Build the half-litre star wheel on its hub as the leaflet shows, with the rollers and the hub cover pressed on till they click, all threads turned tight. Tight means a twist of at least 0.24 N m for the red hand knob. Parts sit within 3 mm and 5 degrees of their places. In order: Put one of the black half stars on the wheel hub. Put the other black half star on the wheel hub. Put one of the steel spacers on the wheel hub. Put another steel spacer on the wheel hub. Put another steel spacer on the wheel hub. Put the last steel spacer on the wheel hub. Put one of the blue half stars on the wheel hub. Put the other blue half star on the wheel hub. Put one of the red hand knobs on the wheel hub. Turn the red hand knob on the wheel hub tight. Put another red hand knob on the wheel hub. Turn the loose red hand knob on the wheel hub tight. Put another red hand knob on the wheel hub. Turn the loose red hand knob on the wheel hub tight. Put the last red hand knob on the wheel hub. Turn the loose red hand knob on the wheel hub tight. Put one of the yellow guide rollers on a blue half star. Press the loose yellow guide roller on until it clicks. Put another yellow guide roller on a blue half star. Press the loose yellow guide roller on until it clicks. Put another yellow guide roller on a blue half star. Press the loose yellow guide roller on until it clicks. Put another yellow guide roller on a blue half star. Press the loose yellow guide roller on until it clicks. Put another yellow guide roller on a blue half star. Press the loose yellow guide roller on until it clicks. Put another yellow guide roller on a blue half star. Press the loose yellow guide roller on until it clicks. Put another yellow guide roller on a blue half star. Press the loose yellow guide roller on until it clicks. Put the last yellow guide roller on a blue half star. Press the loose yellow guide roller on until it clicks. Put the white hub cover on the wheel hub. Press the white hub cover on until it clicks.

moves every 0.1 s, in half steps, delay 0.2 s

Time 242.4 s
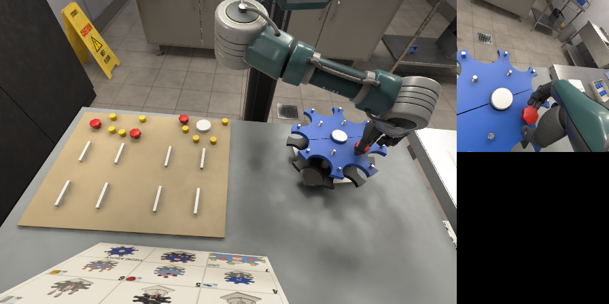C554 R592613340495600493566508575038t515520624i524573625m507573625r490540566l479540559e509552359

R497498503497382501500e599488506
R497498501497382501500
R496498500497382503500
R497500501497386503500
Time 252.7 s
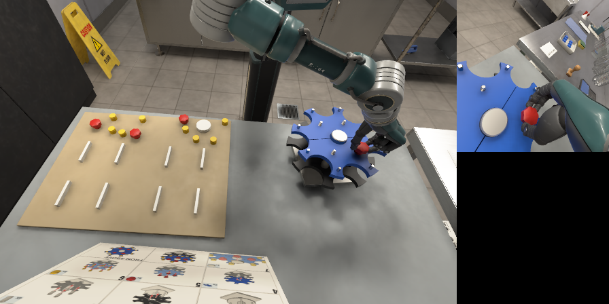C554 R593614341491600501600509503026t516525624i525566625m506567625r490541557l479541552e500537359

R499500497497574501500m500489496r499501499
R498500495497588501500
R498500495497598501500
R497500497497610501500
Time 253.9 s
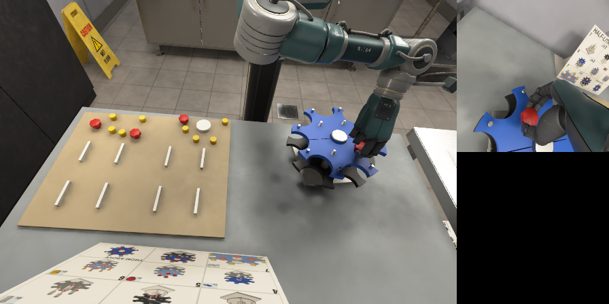C554 R593614340507600507441510420026t515524624i525565625m506566625r490543556l478542551e525550359

R498498506501600503500e561470508
R500498504500562500500e536482505
R500496504500524500500
R499498504500504500500
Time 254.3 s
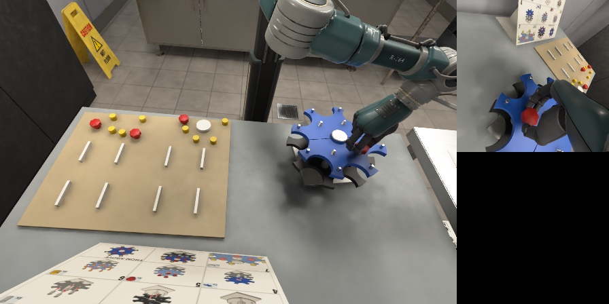C554 R592614340508600502402509481026t515524624i525565625m506567625r490543556l478542551e536545360

hold
Rt502519495i498491498m500492497
R499496504500496500500t501506499i499497499m500497499
R499496502500490500500t500499500i500501500m500501500
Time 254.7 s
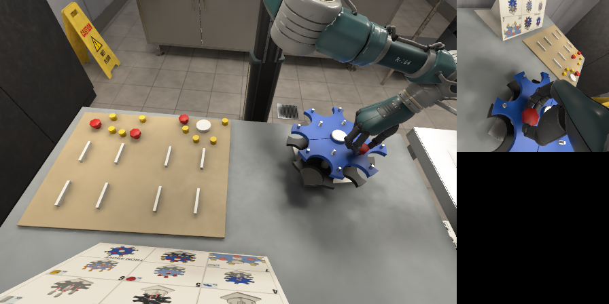C554 R592614340509600501401509486027t514524624i525565625m506567625r490543556l478542551e537545361

R499496502500470500500t500499500m500501500
R500496500500444500500t499499500i500501500m500502500
R500498500500414500500t499498500i500502500m500503500e465468491
R501500498500392500500t499496500i500507500m500505500r500499501l500499501
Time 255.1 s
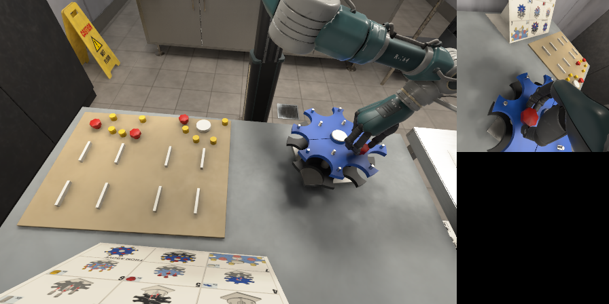C554 R592614340508600503405509471031t515522625i525567626m506568626r490543556l478542551e536544360

R503500499500382500500r500499504e438462489
R502500501500380500500t500498500i499504500l501498505e430464492
R502500501500380500500t501501500r500499507l501499504
R504500501499380502500e419474499
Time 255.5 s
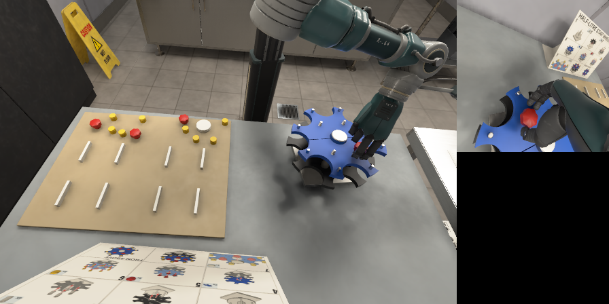C554 R592614340505600508451509413040t514518625i525573626m506573626r490541559l478541552e526537358

R504500501500378500500r500499505l501499503e426472504
R505500504500380500500r500500502
R503500503500394500500l500499502
R504498501500408500500r500500501l500500502e467474507
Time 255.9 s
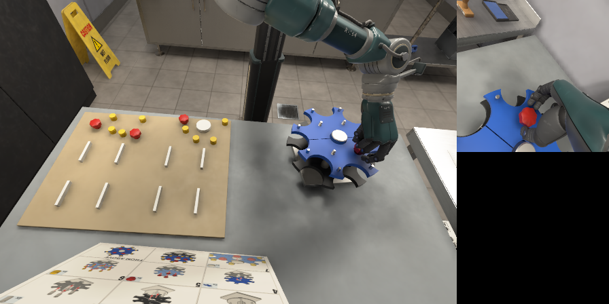C554 R592614340497600509535509407039t515519625i524573626m506573626r490540565l479539557e511530358

R504500501500418500500e487464506
R504498501500428500500
R503498503501434498500
R503498503501438498500
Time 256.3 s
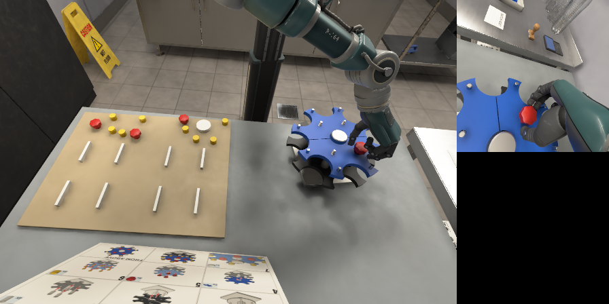C554 R592614340492600505584509447039t515519625i524573626m506574626r490540566l479539559e503525359

R502500505500436500500e480570497
R502500505500428500500
R500502506502422501500e486618503
R504498506500416500500e510622506
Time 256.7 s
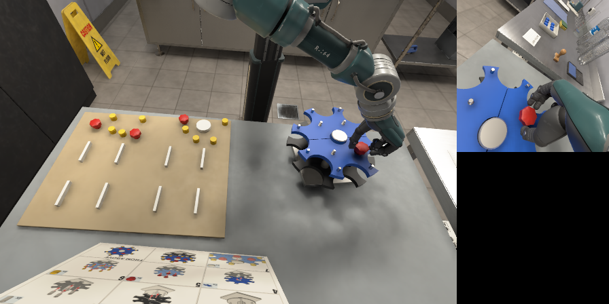C554 R593614340491600501599509489039t515519625i524573626m506574626r490540566l479539559e501529359

R500502506499402502500e543604506
R500500506500390500500
R502500507500388500500
R502498505500400500500
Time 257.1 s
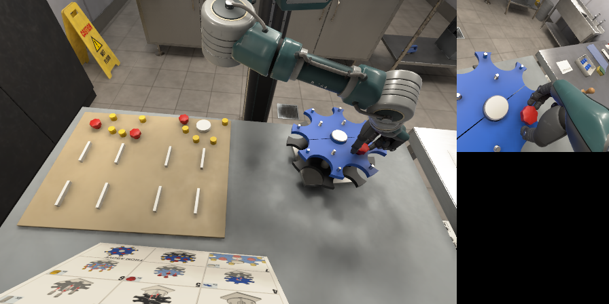C554 R592614340492600496586509551039t515519625i524573626m506574626r490540566l479539559e503551360

R500498504499440502500
R499498502497478501500
hold
hold
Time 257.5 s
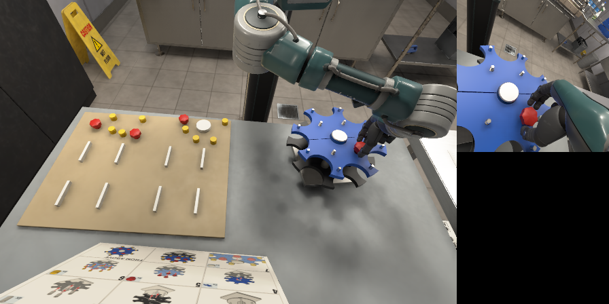C554 R593614341496600493546508589039t515519625i524573626m506574626r490540566l479539559e517554359

hold
hold
R503500503
R503500503
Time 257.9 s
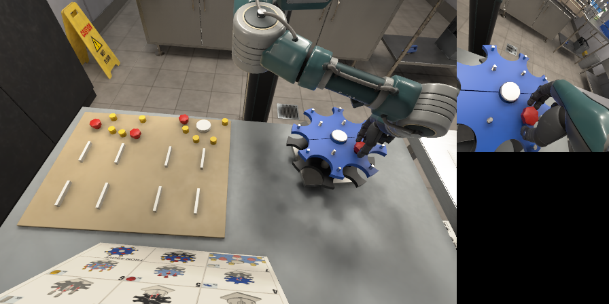C554 R592614340496600492545509589039t515519625i524573626m506574626r490540566l479539559e517554359

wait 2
Rt500502500i500499500m500499500
Rt500506500i500494500m500494500
hold
Rt500506500i500494500m500494500
Rt500501500i500499500m500499500
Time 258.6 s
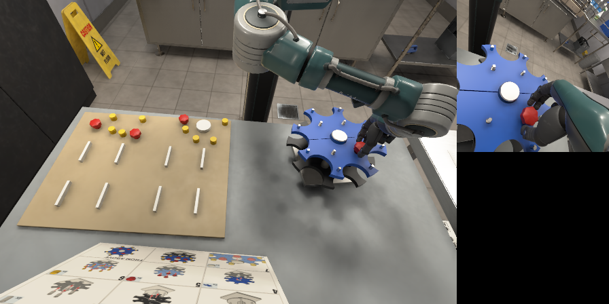C554 R592614340496600492545509589035t515522625i524572626m506572626r490540566l479539559e517554359

R500498504500502500500t501519495i499491498m499492497r500500498l500500499
Rt503535486i498483494m499484492r500500497l501500498
R503500503500502500500t506546477i497476491m499478489l501500497
R503498503500506500500r500500497e501494498
R505498504500524500500t506542480i496478492m499478491r500500497l501500497e485494499
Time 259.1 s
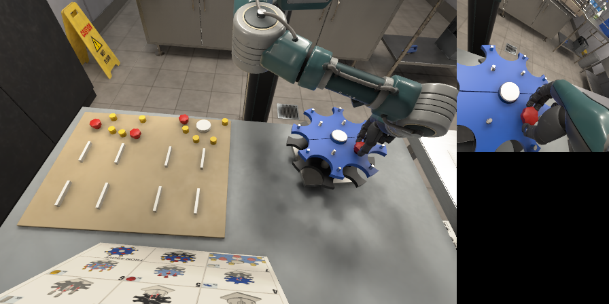C554 R592614340496600492546509588027t515525624i524567625m506568625r490540565l479539558e517554359

R505498504500546500500t505543479m499478490r500500497
R504498501500574500500t504539482i496480493m500480491r500500497l500500498
R504500500498596499500t505543479i496478492m501479491r500501497l500500498
R504500500498606499500t505542480l500501498e427486506
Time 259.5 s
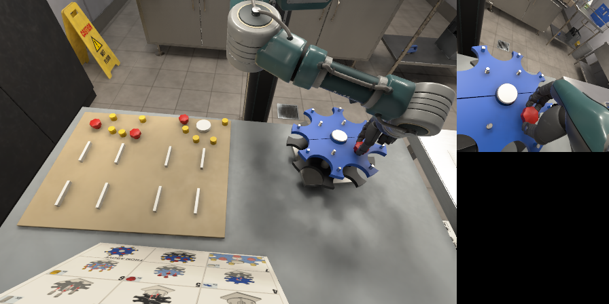C554 R592614340494600493560509579025t516526624i525566625m504567625r490540561l479539555e513553359

R504500500500604500500t503535485i496482494m500483493r500501497l500501498
R503500497500596500500t503533487i496483494m500483493
R503500497500590500500r500501498l500501499
R503500497500588500500t504539483i496480493m499481492e477490504
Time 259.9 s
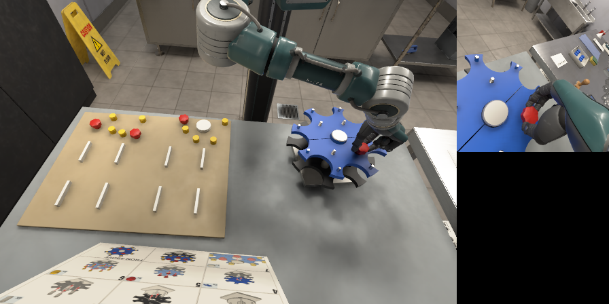C554 R592614340491600498597509522025t516526624i525566625m506567625r490541558l479540552e499551360

R501500496498586499500t504543479i496478492m499479490r500501499l500501499
R501500496498586499500t505546477i496477491m499478490r499501499l500501499
R501500496500592500500
R500500496499604502500t504545477
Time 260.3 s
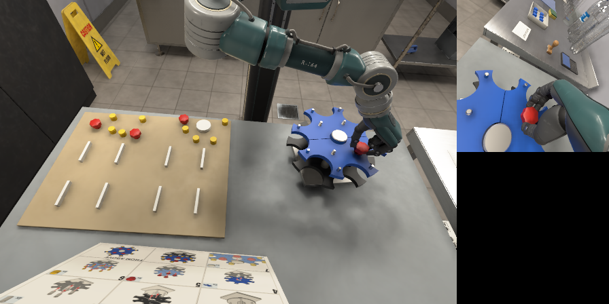C554 R593614341492600504592509461025t516526624i524566625m505567625r490542556l478541551e495549361

R500500496499610502500r500501500
R498498495499612502500e567522494
R497498497499614502500
R497498497499614502500
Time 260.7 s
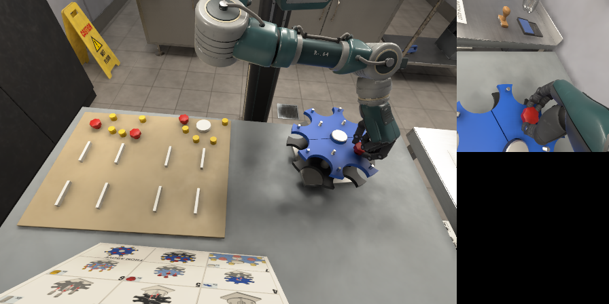C554 R593614341497600509546509411025t515526624i523566625m504566625r490543556l478541551e501553361

R496498499499610502500e582526504
R494498500501602503500e574508503
R493496502500574504500e558492501
R495496502500538504500t513545477i497479492m501477489
